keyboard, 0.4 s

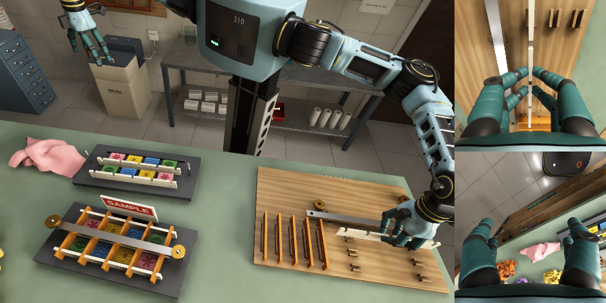R -419 403 757, 0 100 0, 80 0 -60, 112, tips 19 -66 131, 19 66 131, -19 66 131, -19 -66 131. L 474 577 242, -1 100 0, -12 0 -99, 2, tips 19 9 131, 19 -9 131, -19 -9 131, -19 9 131. Base. Camera 1500, 6 75 66, 100 -7 0

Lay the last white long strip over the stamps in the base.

L> a93 r34 w35 x1 thumb 0 -10 -6 index 0 12 -11 middle 0 13 -11 ring 0 -12 -11
